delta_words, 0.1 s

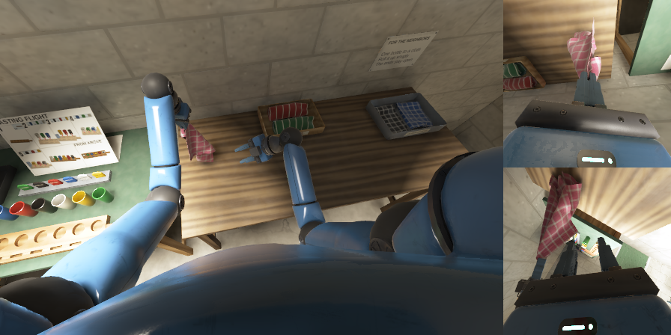R -41 671 424, -77 63 11, 38 59 -71, 40. L -261 586 509, -1 97 25, -99 -4 12, 3. Base. Camera 932, 0 88 48, 100 0 0

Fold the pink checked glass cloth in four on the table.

R right 6 down 4 near 4 tipnear 4 cw 4 tipleft 3 open 1 L right 5 up 5 near 4 ccw 8 tipright 2 open 1 B500500500
